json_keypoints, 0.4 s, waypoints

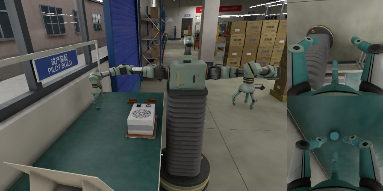R 3 -800 892, 0 0 -100, 64 77 1, 51, tips 0 -33 146, 29 17 147, -29 17 147. L 326 345 1045, 0 0 -100, 89 46 0, 93, tips 0 55 146, 47 -27 146, -47 -27 146. Base. Camera 1469 -153 1545, -92 -13 -36, -13 99 -3
{"right": {"points": [2.8, -800.1, 1012.3, -19.3, -827.0, 892.1, 26.0, -772.4, 892.5], "thumb": [0.0, -33.4, 146.4], "index": [28.8, 16.8, 146.8], "middle": [-29.2, 16.6, 147.0]}, "left": {"points": [325.4, 345.8, 1164.7, 376.1, 371.4, 1044.7, 275.3, 319.2, 1044.7], "thumb": [0.0, 54.7, 146.4], "index": [47.4, -27.2, 146.5], "middle": [-47.4, -27.4, 146.3]}, "base": [0.0, 0.0, 0.000]}

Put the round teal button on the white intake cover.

{"right": {"points": [1.2, -801.9, 959.3, -21.0, -829.3, 839.2, 24.3, -774.7, 839.4], "thumb": [0.0, -33.5, 146.3], "index": [28.8, 16.9, 146.7], "middle": [-29.2, 16.7, 147.0]}, "left": {"points": [325.6, 345.3, 1164.8, 376.1, 370.8, 1044.7, 275.5, 318.7, 1044.8], "thumb": [0.0, 54.2, 147.2], "index": [47.1, -27.1, 146.5], "middle": [-47.5, -27.5, 146.3]}, "base": [0.0, -0.1, 0.000]}
